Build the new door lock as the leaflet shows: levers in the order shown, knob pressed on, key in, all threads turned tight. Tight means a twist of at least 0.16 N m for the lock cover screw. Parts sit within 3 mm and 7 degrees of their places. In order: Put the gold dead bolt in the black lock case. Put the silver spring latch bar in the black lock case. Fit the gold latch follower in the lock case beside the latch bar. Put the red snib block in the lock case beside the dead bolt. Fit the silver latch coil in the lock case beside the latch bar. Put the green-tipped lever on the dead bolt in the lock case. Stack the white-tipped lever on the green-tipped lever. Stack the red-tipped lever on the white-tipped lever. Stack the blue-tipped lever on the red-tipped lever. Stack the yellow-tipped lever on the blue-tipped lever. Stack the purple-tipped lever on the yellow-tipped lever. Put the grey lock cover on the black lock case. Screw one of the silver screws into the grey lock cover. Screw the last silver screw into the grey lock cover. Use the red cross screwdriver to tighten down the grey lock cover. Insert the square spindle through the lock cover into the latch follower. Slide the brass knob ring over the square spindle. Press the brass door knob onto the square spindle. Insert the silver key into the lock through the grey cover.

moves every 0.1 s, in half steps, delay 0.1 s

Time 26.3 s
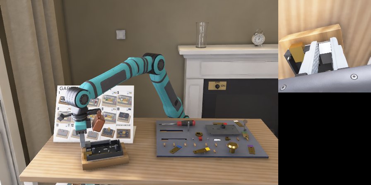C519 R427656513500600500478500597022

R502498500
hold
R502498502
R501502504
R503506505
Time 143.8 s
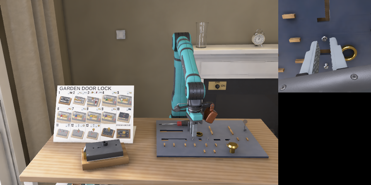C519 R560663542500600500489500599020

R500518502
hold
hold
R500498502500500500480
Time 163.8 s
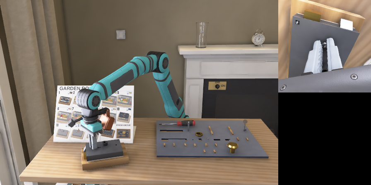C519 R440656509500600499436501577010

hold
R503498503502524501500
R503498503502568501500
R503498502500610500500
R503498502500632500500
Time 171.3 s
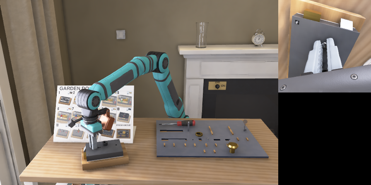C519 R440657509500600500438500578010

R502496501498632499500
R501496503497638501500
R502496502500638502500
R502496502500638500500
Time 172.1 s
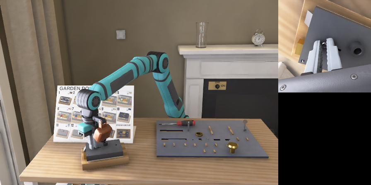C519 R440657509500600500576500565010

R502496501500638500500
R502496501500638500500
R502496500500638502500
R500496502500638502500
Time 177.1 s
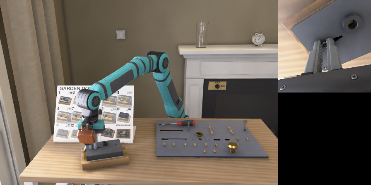C519 R440657509500600500600500492010

R502498502500618502500
R501498502500626500500
R501498502500626500500
R501498502500626500500
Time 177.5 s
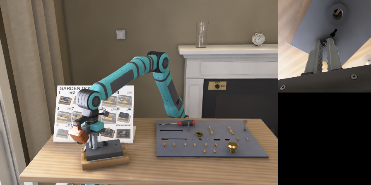C519 R440657509500600500579500439010

R501498501500626500500
R502498501502626501500
R501498503502626501500
R502498502500626500500
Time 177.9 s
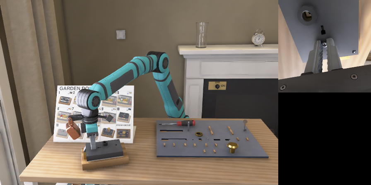C519 R440657509500600500516500401010

R502498502500626500500
R500498502500626500500
R501496502502626499500
R501496502501626502500
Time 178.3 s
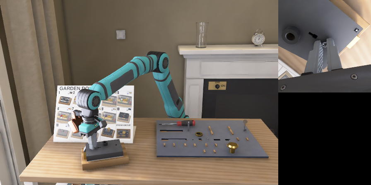C519 R440657509500600499444500417010

R501496501501626501500
R502496501500618500500
R502498501500584500500
hold
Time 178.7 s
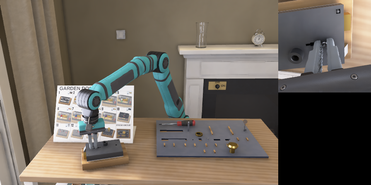C519 R440657509500600500403500478010

R502498502500514500500
hold
hold
R502498502500500500510
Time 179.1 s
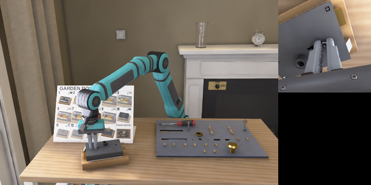C519 R440657509500600500400500497009

R502498502500500500508
hold
hold
R502492500500498500500
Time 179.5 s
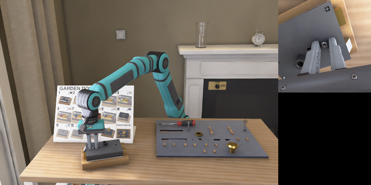C519 R440657509500600500400500497017

R504474502500494500500
R512454504500490500500
R544444512500478502500
R581450521500462500500
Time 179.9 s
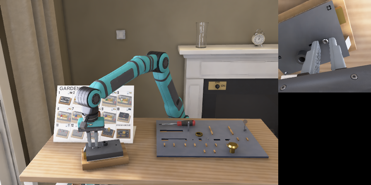C519 R440654509500600500400500494017

R620468529500438500500
R641484533500418500500
R648494535500404500500
R643496535500400500500
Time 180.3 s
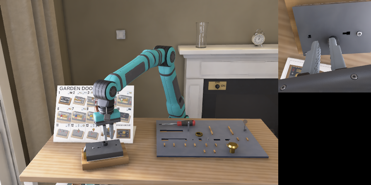C519 R460648513500600500410500457017

R638496533500398500500
R636498532498398499500
R636496533499396499500
R636498535499396498503
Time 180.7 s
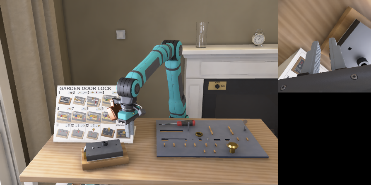C519 R484648519499600500451499413017

R637496534502396499500
R638496532500396500500
R636496531500396500500
R635498532500396498500
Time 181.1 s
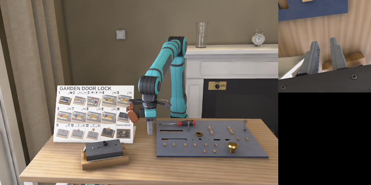C519 R508648524499600500512500401020

R636498534500396498500
R635498533501396498500
R635496533500396500500
R636496532500396500500
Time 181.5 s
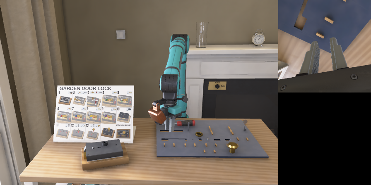C519 R528648529500600500562500422020

R637498532500396497500
R639502533501398497500
R645510535501400497500
R647518536499404498500
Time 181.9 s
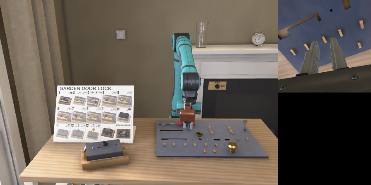C519 R555648535499600500598501481020

R633538532500422498500
R607554525500444498500
R568560517500468498500
R533552508
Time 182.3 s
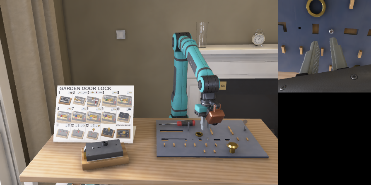C519 R575654540499600500597501523020

R509532505
R499514502
hold
hold
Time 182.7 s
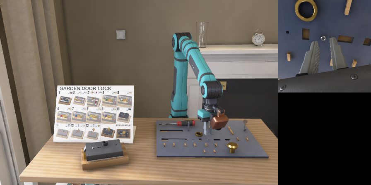C519 R579661541500600500596500529020

hold
hold
hold
R498498501
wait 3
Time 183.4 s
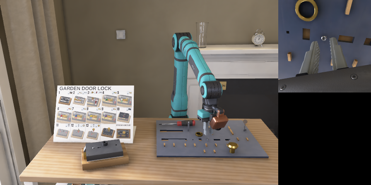C519 R579661541500600500596500529020

R499514502
R498530501
R498538501
R498530501
R499518502
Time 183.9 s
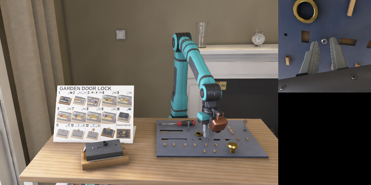C519 R578665541500600500596500529020

hold
hold
R499498502500500500480
hold
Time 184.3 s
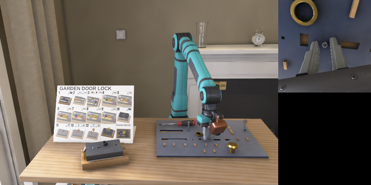C519 R578668541500600500596500529020

hold
hold
R499496502
R499486502
R499470502500498500500
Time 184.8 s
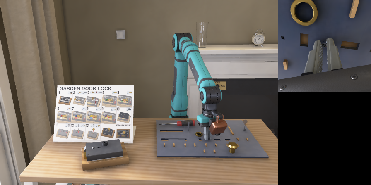C519 R578668541500600500596500529010

R496440501500492500500
R486412498500482500500
R460394494500468500500
R429394486500452500500
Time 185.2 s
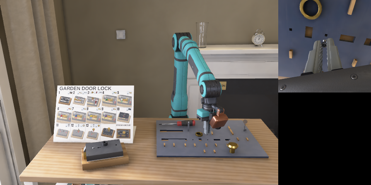C519 R577657540500600500594500535010

R393420476500436500500
R368450470500426500500
R351478466500420500500
R345490466500418500500
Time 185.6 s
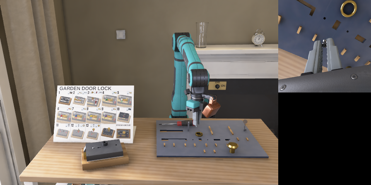C519 R559645536501600500574500567010

R343498466500416503500
R343500466500416503500
R344500466499416503500
R345498465501416502500
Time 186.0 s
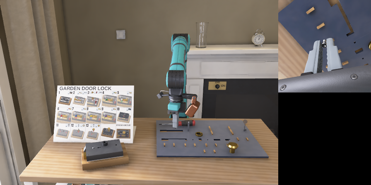C519 R532644530501600500533500594010

R345500466501416502500
R345500466500414502500
R343502465498416502500
R343500464500416502500
